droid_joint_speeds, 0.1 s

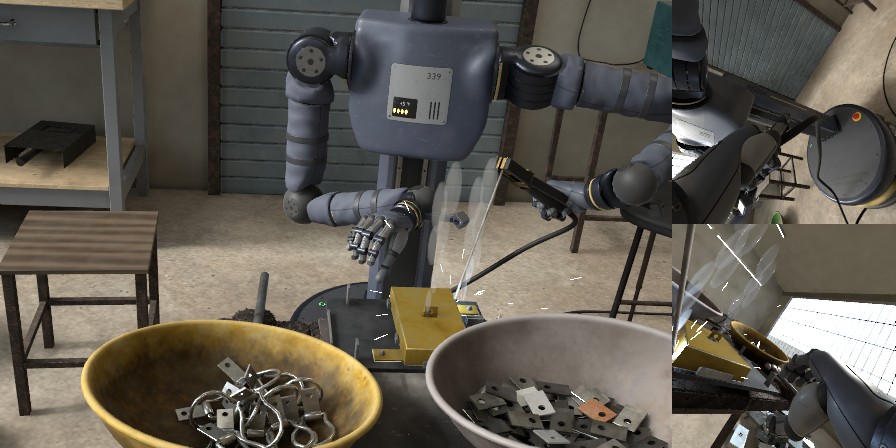R joints 0 4 -60 114 -82 -86 73, 430 -39 656, 71 -26 -65, 58 -31 75, 55, tips 15 12 124, 21 82 125, 4 82 125, -12 82 121, -28 85 109. L joints 66 85 -85 121 134 -88 -139, 253 269 690, -4 -50 -86, 92 31 -23, 0, tips 63 -97 79, 22 -42 61, 5 -44 80, -11 -34 70, -29 -45 76. Torso joints 443. Base. Camera 1660 26 1296, -90 -10 -42, -14 99 6

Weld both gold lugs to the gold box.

[0.00, 0.00, 0.00, 0.00, 0.00, 0.00, 0.00, 0.42, 0.000, 0.000, 0.000, 0.000, 0.000, 0.000, 0.000, 0.000, 0.000, 0.000, 0.000, 0.000, 0.000, 0.000, 0.000, -0.02, -0.04, -0.01, -0.06, -0.02, 0.00, -0.03, 1.00, 0.000, 0.000, 0.000, 0.000, 0.000, 0.000, 0.000, 0.000, 0.000, 0.000, 0.000, 0.000, 0.000, 0.000, 0.000, 0.000, 0.000, 0.000, 0.00]
